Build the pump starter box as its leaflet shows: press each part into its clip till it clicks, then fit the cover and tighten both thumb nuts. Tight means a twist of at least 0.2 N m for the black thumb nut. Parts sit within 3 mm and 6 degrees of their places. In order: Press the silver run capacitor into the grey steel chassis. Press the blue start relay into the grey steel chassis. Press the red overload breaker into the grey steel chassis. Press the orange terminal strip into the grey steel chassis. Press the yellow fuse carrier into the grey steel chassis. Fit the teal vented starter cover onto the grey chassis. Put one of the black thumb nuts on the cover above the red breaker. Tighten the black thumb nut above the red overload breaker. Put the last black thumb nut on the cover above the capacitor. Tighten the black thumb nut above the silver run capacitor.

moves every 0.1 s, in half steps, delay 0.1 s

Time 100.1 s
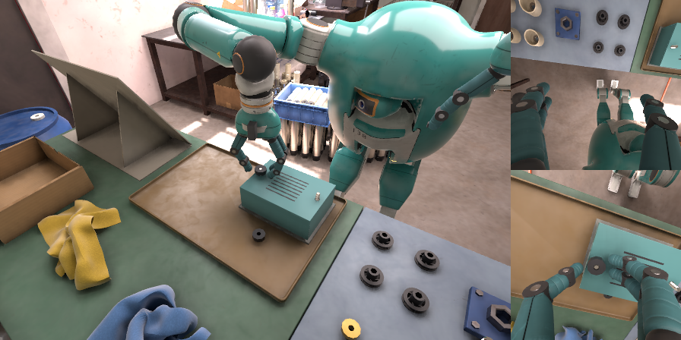C540 R498596369500600500599500483036t500473645i512526646m488526646e461537434 L585560338500600500415501552126t500575645i512426647m488426647e655523323

R501500498500382500500
R501500498500380500500e500508496
R501500498500382500500
R503500499500382500500e499506497
R502500501500382500500
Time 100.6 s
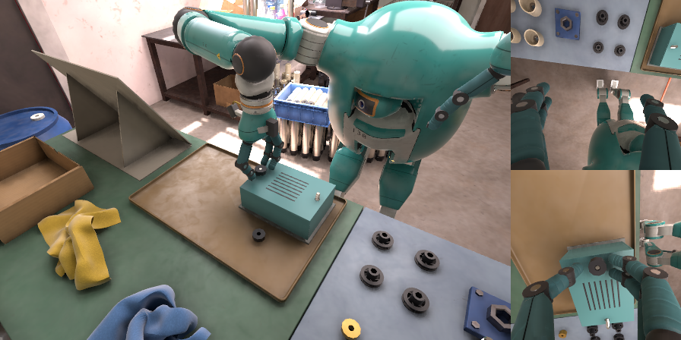C540 R498596368500600500550500587036t500473645i512526646m488526646e460540433 L585560338500600500415501552126t500575645i512426647m488426647e655523324

R502500501500382500500
R500502500500390500500e502504496
R500500500500430500500
R500498500500474500500
hold
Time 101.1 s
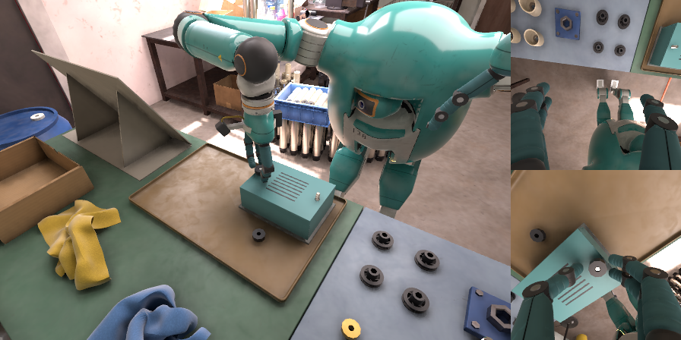C540 R498596368500600500469500595036t500473645i512526646m488526646e460541432 L585560338501600500415501552126t500575645i512426647m488426647e655524323

hold
Rt500503500i500497500m500496500
Rt500506501i500494501m500494501
Rt500508498i500494499m500494499
Rt500501500i500498500m500498500
Rt500504500i500495500m500495500
